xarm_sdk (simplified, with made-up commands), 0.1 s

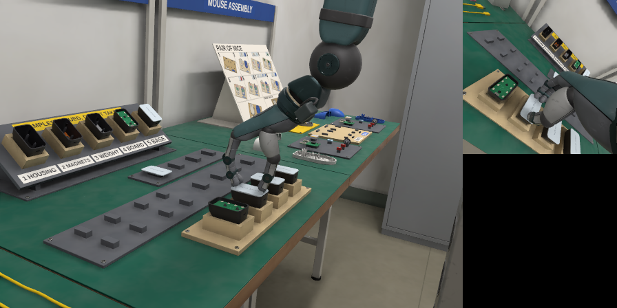R 73 -454 68, 0 0 -100, 0 -100 0, 32, tips 15 23 124, 23 70 126, 6 70 125. Base. Camera 705 -170 310, -86 -44 -28, -48 88 8
arm.set_servo_cartesian([73.3, -454.4, 67.9, -179.9, 0.3, 0.2])
arm.set_gripper_position(286)
arm.move_thumb(15.0, 23.0, 124.2)
arm.move_index(23.3, 70.2, 125.5)
arm.move_middle(6.5, 70.5, 125.2)
base.move(0.0, 0.0, 0.0)

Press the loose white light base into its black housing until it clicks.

arm.set_servo_cartesian([73.1, -453.7, 60.3, -179.6, 0.4, 0.2])
arm.set_gripper_position(287)
arm.move_thumb(15.2, 23.2, 124.2)
arm.move_index(23.2, 70.6, 125.4)
arm.move_middle(6.5, 70.7, 125.2)
base.move(-0.2, 0.0, 0.0)
